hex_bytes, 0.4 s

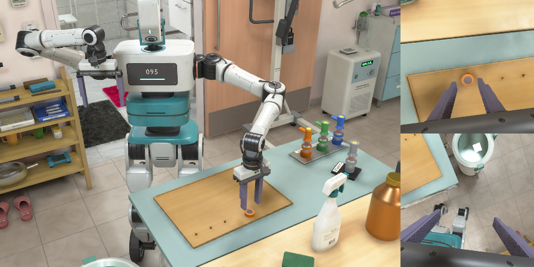R -376 669 1412, 0 100 0, -100 0 4, 128. L 162 971 1182, 0 100 1, -86 1 -51, 51. Base. Camera 1030, -1 50 87, 100 2 0

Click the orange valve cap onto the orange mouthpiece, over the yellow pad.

80080080080080080000080C8138348008008009AF800800800
